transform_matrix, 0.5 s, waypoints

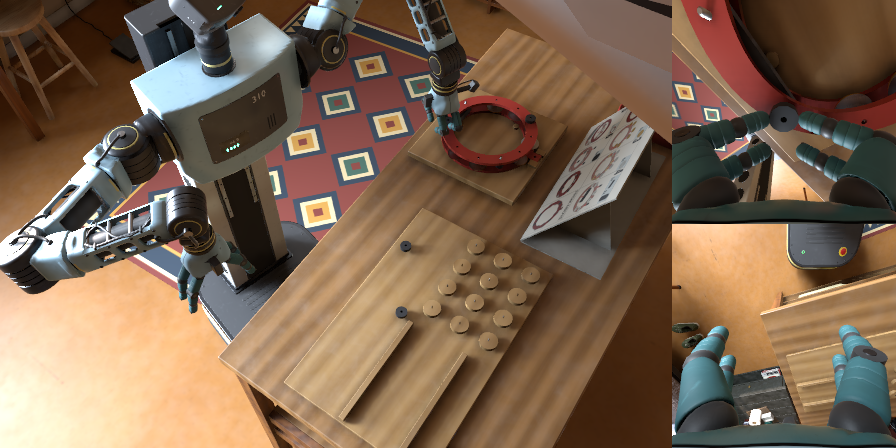R 355 -241 214, 0 0 -100, 0 100 0, 112, tips 19 -66 131, 19 66 131, -19 66 131, -19 -66 131. L 242 471 54, -1 0 -100, 94 -35 -1, 24, tips 19 20 109, 19 -20 109, -19 -21 109, -19 20 109. Base. Camera 1030 -386 1248, -49 31 -81, 62 78 -7
right matrix: -1.000 -0.001 -0.001 0.355 -0.001 1.000 -0.001 -0.241 0.001 -0.001 -1.000 0.214; gripper: 0.112; thumb: 0.019 -0.066 0.131; index: 0.019 0.066 0.131; middle: -0.019 0.066 0.131; ring: -0.019 -0.066 0.131
left matrix: 0.354 0.935 -0.008 0.242 0.935 -0.354 0.004 0.471 0.001 -0.009 -1.000 0.054; gripper: 0.024; thumb: 0.019 0.020 0.109; index: 0.019 -0.020 0.109; middle: -0.019 -0.021 0.109; ring: -0.019 0.020 0.109
base: 0.000 0.000 0.000

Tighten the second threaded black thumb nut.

right matrix: -1.000 0.000 0.000 0.355 0.000 1.000 0.000 -0.241 0.000 0.000 -1.000 0.214
left matrix: 0.846 0.532 -0.006 0.233 0.532 -0.846 0.006 0.479 -0.002 -0.008 -1.000 0.054; gripper: 0.006; thumb: 0.019 0.015 0.106; index: 0.019 -0.012 0.105; middle: -0.019 -0.013 0.106; ring: -0.019 0.013 0.106
